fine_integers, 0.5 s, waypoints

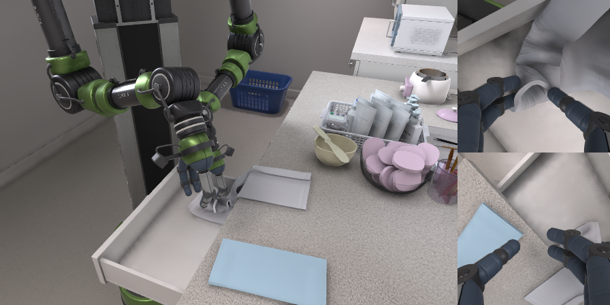R 466 5 906, -1 0 -100, -98 -17 1, 32, tips 0 -25 146, 12 24 147, -12 24 147. L 255 111 715, 0 0 -100, 96 28 -1, 32, tips 0 25 145, 12 -24 147, -12 -23 146. Camera 990 -140 1375, -77 32 -55, 38 92 0
46605,502,90628,24027,-20147,-68,3210,0,-2523,14572,1152,2396,14663,-1152,2396,14664,25480,11113,71515,-18785,-25158,78,3185,0,2540,14543,1151,-2388,14670,-1151,-2322,14624

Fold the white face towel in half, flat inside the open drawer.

46602,518,90627,24025,-20146,-64,3229,0,-2489,14587,1152,2399,14735,-1151,2399,14735,26134,11690,74370,-18518,-25478,192,3204,0,2499,14545,1152,-2485,14676,-1152,-2496,14688
